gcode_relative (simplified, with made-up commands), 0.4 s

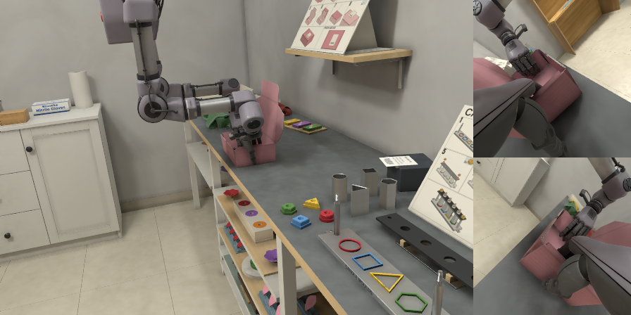R 351 -117 824, 19 6 -98, -4 100 5, 18, tips 17 32 125, 22 65 126, 5 64 127, -12 64 123, -32 65 111. L 355 116 816, 10 -2 -99, 4 100 -2, 96, tips 15 12 123, 25 -98 126, 5 -107 125, -16 -106 122, -39 -101 104. Base. Camera 49 -1466 1318, 17 93 -33, 98 -21 -8

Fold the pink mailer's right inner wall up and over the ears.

T1 G91 G1 X21.9 Y1.5 Z-0.4 A0.5 B-9.7 C-0.7 S41.4
T1 M100 (thumb) -2.4 -16.9 -0.3
T1 M100 (index) 1.5 9.7 -0.7
T1 M100 (middle) 0.0 5.5 -0.7
T1 M100 (ring) -1.4 6.0 -1.2
T1 M100 (little) -0.8 4.9 -1.2
T2 M100 (index) 0.0 1.1 0.0
